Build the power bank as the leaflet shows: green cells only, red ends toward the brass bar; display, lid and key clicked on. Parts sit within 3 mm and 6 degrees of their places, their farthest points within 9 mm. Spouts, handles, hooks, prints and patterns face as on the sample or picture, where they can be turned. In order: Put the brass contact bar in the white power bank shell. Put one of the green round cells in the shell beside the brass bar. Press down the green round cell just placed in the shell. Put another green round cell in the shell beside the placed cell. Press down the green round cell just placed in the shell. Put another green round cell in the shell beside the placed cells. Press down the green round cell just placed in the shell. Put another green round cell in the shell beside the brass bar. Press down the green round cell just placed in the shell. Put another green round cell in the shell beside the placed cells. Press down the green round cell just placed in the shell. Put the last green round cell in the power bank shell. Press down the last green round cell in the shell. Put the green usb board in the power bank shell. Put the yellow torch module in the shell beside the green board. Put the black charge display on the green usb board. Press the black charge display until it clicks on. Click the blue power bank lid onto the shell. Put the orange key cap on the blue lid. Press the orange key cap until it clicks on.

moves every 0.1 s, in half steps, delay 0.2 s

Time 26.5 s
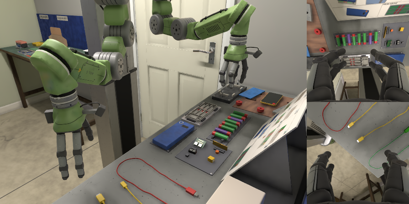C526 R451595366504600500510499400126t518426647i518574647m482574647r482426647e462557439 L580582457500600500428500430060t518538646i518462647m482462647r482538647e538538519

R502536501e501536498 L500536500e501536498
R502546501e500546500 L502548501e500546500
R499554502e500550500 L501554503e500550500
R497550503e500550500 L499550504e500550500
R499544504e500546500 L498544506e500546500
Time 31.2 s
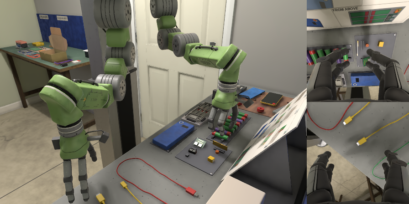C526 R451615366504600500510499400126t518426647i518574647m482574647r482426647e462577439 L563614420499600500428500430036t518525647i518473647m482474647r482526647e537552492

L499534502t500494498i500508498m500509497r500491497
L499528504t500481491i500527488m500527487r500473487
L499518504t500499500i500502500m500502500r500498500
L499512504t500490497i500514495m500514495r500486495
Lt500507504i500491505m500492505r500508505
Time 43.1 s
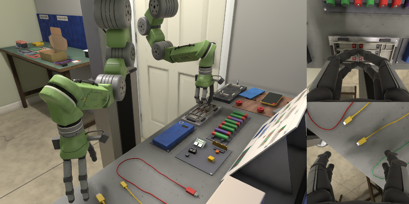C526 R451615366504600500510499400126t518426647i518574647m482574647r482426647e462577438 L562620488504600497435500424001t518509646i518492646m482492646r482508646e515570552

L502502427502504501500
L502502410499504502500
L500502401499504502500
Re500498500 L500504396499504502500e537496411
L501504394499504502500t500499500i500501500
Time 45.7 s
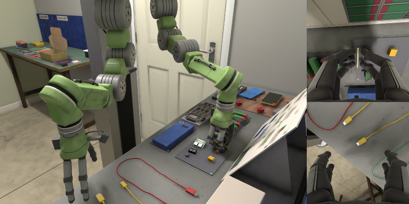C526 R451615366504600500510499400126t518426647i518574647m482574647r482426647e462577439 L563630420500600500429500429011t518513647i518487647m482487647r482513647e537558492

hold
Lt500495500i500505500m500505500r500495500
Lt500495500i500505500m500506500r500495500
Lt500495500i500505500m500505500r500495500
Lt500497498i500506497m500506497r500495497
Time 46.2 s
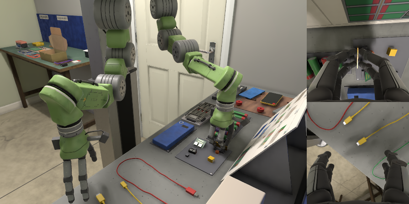C526 R451615366504600500510500400126t518426647i518574647m482574647r482426647e462577439 L563630420500600500429500429001t518508647i518491647m482491647r482509647e537558492

Lt500493496i500512494m500511494r500489494
Lt500489494i500517491m500516491r500484491
Li500515492r500485492
L499498502t500490495
L499496502m500514493r500486493
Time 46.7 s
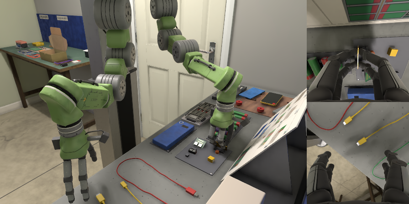C526 R451615366504600500510500400126t518426647i518574647m482574647r482426647e462577439 L563630420500600500429500429000t518507646i518493646m482494646r482507646e537558492

L499488502
L499476504
L500462506
Re501498498 L499454510e500492506
L500464525500498500500e495502520
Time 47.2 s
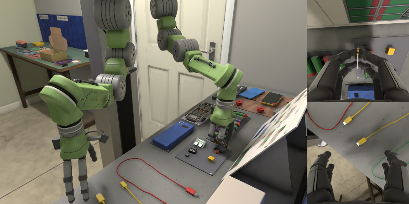C526 R451615366504600500510500400126t518426647i518574647m482574647r482426647e462577439 L563625420500600500429500429000t518506646i518493646m482494646r482507646e537557493

L500480544e493516538
L499492570500498500500
L498498590498498499500
L498500605499498497500
L498500609501496498500
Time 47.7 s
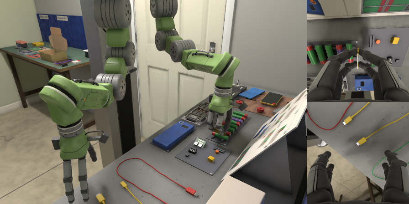C526 R451615366504600500510500400126t518426647i518574647m482574647r482426647e462576439 L563620434501600498431499428000t518506646i518493646m482494646r482507646e533562507

L498500609
L498502609500498500500
L498502611501498498500e467518590
L498502611501496498500e466516588
L499502608e463512582
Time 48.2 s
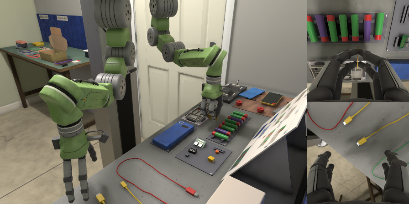C526 R451615366504600500510500400126t518426647i518574647m482574647r482426647e462577439 L562620463503600497432500426000t518506646i518493646m482494646r482507646e525568533

L499502601500498500500
L500504585501498498500
L499508563501498498500e473508541
Re500500500 L500512538e484512522
L500514519
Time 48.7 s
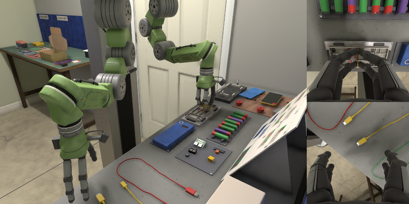C526 R451615367504600500510499400126t518426647i518574647m482574647r482426647e462577438 L562621487504600496434500425000t518506646i518493646m482494646r482507646e515570551

L502510507
L501506504
hold
hold
hold
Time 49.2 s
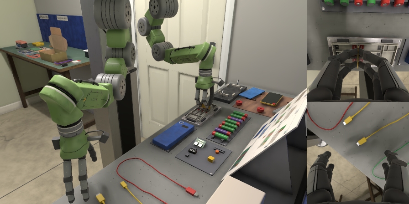C526 R451615366504600500510500400126t518426647i518574647m482574647r482426647e462577439 L562623489504600497434500425000t518506646i518493646m482494646r482507646e514572553

L499502502500498500500
L500506500499498497500
L500506500497500497500
L499504504497500497500
L495506507
L495506507
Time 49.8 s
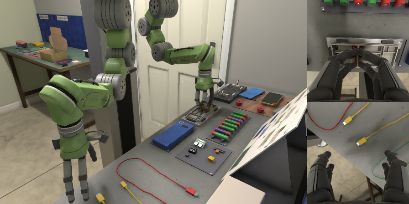C526 R451615366504600500510500400126t518426647i518574647m482574647r482426647e462577439 L562624489506600495435500424000t518506646i518493646m482494646r482507646e513573554

L499506504501500503500
L499506502506500506500
L502508501507500509500
L503510499507500509500
L501512503
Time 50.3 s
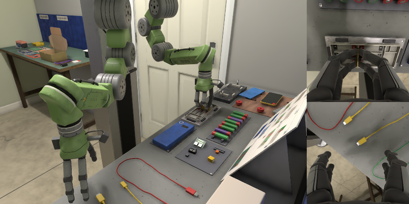C526 R451615366504600500510500400126t518426647i518574647m482574647r482426647e462577439 L562626489502600498435500424000t519506646i518494646m482494646r482507646e515572552

L501514504
L499512504
hold
hold
L499510504t500492496i500511495m500511495r500490496
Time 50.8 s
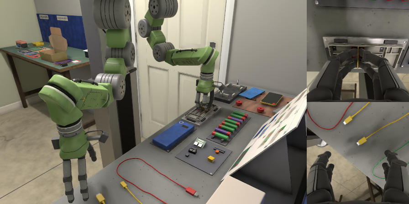C526 R451615367504600500510499400126t518426647i518574647m482574647r482426647e462577439 L562627489500600500435500424000t518506646i518494646m482494646r482507645e516572550

L499508504t500497499i500504499m500504499r500497499
L501506504t500501500i500499500m500499500r500501500
L501504504t500501500i500499500m500499500r500501500
L499502502t500502500i500498500m500498500r500502500
L499496502t500502500i500498500m500497500r500502500
L501488503t500506500i500494500m500493500r500506500
L503478499498502499500t500512500i500488500m500487500r500513500
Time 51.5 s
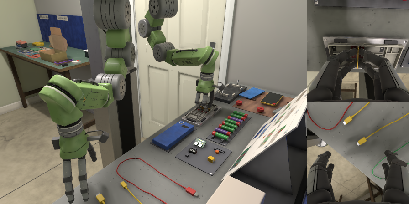C526 R451615366504600500510499400126t518426647i518574647m482574647r482426647e462577439 L562627489500600500435500424001t518509646i518491646m482492646r482509646e516572550

L503474491496510501500t500516501i500483501m500483501r500517501
L505478479494520500500t500518501i500481501m500481501r500520501
L508488471492530499500t500518501i500480501m500481501r500520501
L510494465490536499500t500519500i500480500m500481500r500520500
L511496463489536501500t500515500i500485500m500485500r500515500
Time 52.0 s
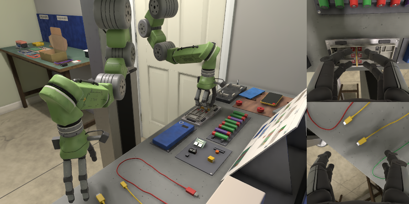C526 R451615366504600500510499400126t518426647i518574647m482574647r482426647e462577439 L563622485500600497427498431038t518528647i518473647m482473647r482527646e518571548

L511498463487536500500
L511498463487536500500
L510496465488536498500
L510496465488536498500i500499500
L510498465487536500500
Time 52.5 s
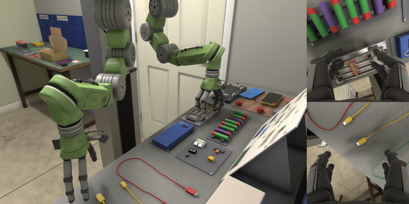C526 R451615366504600500510499400126t518426647i518574647m482574647r482426647e462577439 L566621475497599488408493461073t518545647i518456647m482456647r482545647e522573542

L510498465487536500500
L510496465488536498500
L509496467488538498500
L511496468487538500500
L511496468489536501500
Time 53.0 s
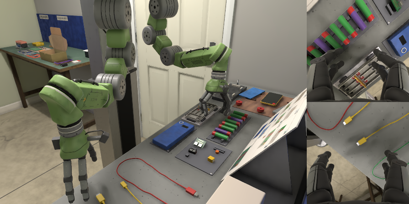C526 R451615366504600500510500400126t518426647i518574647m482574647r482426647e462577439 L568621464493597479401491495074t518545647i518456647m482456647r482545647e527575536

L511496468490536499500
L509498469488536498500
L509496469487536500500
L510496470487536500500
L511496468487536500500
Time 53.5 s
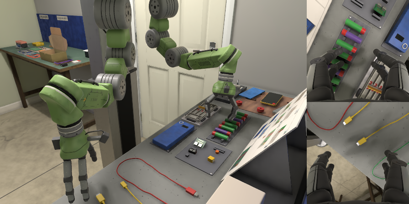C526 R451615366504600500510500400126t518426647i518574647m482574647r482426647e462577439 L571620454484595473405493530074t518545647i518456647m482456647r482545647e533574529

L510498470488534498500
L512498472488534498500
L508498477492526499500
L505496487494518500500
L501498496
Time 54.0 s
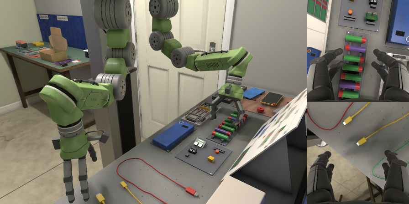C526 R451615366504600500510499400126t518426647i518574647m482574647r482426647e462577439 L574620446475592470420498560074t518545647i518456647m482456647r482545647e540573522

L500498500498502499500
hold
hold
hold
L499512502
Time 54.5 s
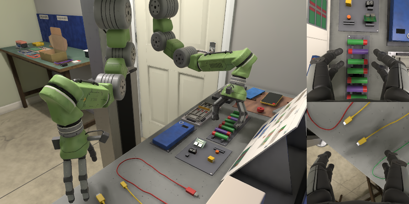C526 R451615366504600500510499400126t518426647i518574647m482574647r482426647e462577439 L575620444474592470424499565074t518545647i518456647m482456647r482545647e541572521

L499526504
L499530504
L499528504
L499516502
hold
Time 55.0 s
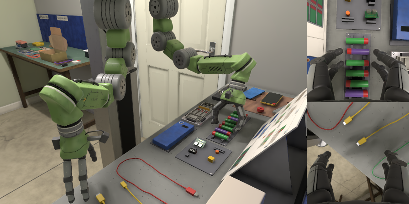C526 R451615366504600500510500400126t518426647i518574647m482574647r482426647e462577439 L574626444474592470424499565074t518545647i518456647m482456647r482545647e541574521

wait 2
Lt500496500i500505500m500505500r500495500
hold
Lr500495500
Lt500496500i500504500m500504500r500495500
Lt500498500r500497500
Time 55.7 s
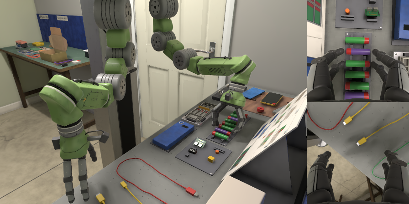C526 R451615366504600500510500400126t518426647i518574647m482574647r482426647e462577439 L574627444474592470424499565065t518541647i518460647m482460647r482540647e541575521

Lt500495499i500507499m500507499r500493499
Lm500507499r500493499
Lt500495499i500507499m500509499r500491499
L499492504t500501500i500497500m500501500r500499500
L499482504t500501500r500498500
L501470504m500502500
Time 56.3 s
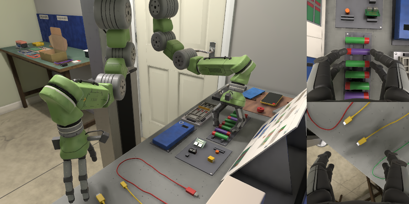C526 R451615366504600500510500400126t518426647i518574647m482574647r482426647e462577439 L574626444474592470424499565052t518536646i518467646m482461646r482539646e541575522

L498460506500496500500
L497462516500488500500m500503500r500497500
L495474528499478502500
L493488538499470504500m500504500r500496500
L492496542501466504500
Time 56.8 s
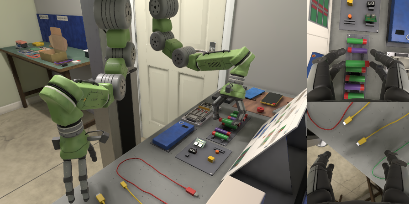C526 R451615366504600500510500400126t518426647i518574647m482574647r482426647e462577439 L574618447477592467418499557058t518537646i518463646m482461647r482539647e538573525

L493500544501464504500
L493500544499464504500m500505500r500496500
L491500544499464504500r500495500
L493500544501464504500
L493500544501464504500
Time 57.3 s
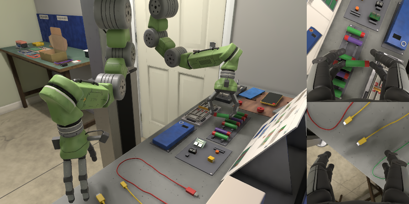C526 R451615366504600500510500400126t518426647i518574647m482574647r482426647e462577439 L572618458486591460404497527059t518537646i518463646m482461647r482539647e529576537

L493500544501464504500m500506499
L493500544501464503500r500494499
L493500544501466503500
L493500544499466504500
L491500545499464504500m500506499
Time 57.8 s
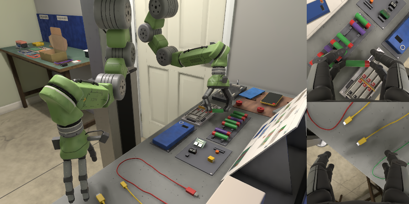C526 R451615366504600500510500400126t518426647i518574647m482574647r482426647e462577438 L571618469497590457400493493059t518537646i518463646m482461647r482539647e518577548

L492502548501464503500r500493499
L493500546501464503500m500507499
L493500546499464504500
L493500546499464504500
L493502546501464504500
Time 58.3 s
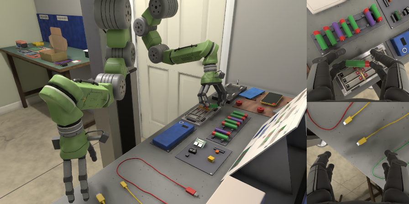C526 R451615366504600500510500400126t518426647i518574647m482574647r482426647e462577438 L569618481508590458409490460059t518537646i518463646m482461647r482538647e507575558

L493502546501464504500m500508499r500493499
L491502545501464503500
L491500545501464503500r500492499
L493500540499470502500
L497500528499480502500m500509499
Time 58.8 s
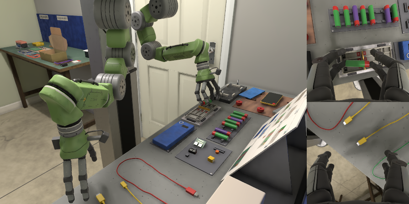C526 R451615366504600500510500400126t518426647i518574647m482574647r482426647e462577439 L567618494519591463428487432059t518537646i518463646m482461647r482538647e497572566

L499500516499488502500
L499500508
hold
L499500502502500501500r500491499
hold
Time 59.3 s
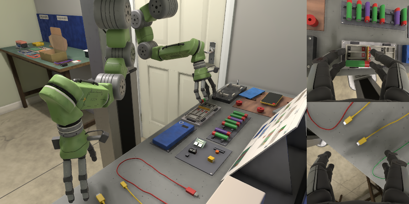C526 R451615366504600500510499400126t518426647i518574647m482574647r482426647e462577439 L567618498522591464436486425059t518537646i518463646m482461647r482538647e494573568

Lm500510499
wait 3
L502500501m500510499r500490499
hold
hold
L500500500m500511499
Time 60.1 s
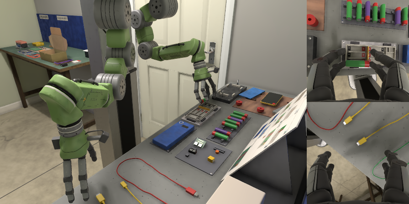C526 R451615366504600500510499400126t518426647i518574647m482574647r482426647e462577439 L567618497522591465436486424059t518537646i518463646m482462647r482538647e494573568

hold
Lr500489499
hold
L499504502
L499514504e497512501
L501522504
L501522503
L499516502m500512499
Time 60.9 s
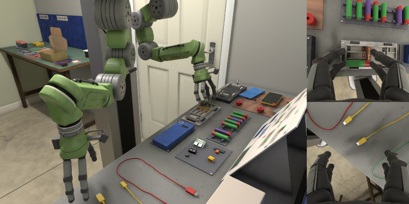C526 R451615366504600500510499400126t518426647i518574647m482574647r482426647e462577438 L567621498522591465436486424059t518537646i518463646m482462647r482538647e494575568

L499508502r500488499
hold
Lm500512498
L499500502498500499500
hold
Lr500488498
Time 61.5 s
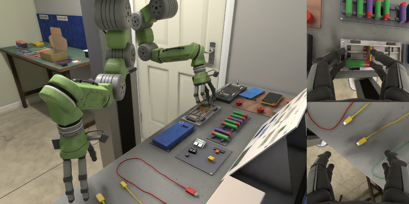C526 R451615366504600500510499400126t518426647i518574647m482574647r482426647e462577438 L567623498522591465436486424059t518537646i518463646m482462647r482538647e494575568

Lt500505500i500495500m500507499r500493499
Lt500508500i500492500m500503499r500496499
Lm500502499r500498499
Lm500501499r500499499
Lm500501500r500500499
Lm500499500r500501500
